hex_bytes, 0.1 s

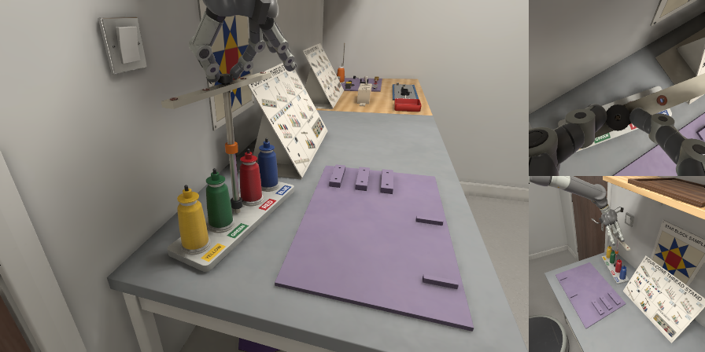R -74 78 608, -30 86 41, 81 1 59, 24, tips 0 -23 178, 30 126 155, 0 24 179, -30 126 156. Base. Camera 404, -2 44 90, 100 4 0

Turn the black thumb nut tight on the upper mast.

8037F88016FC8049B5F25800800800800800800800800800800800800800800800
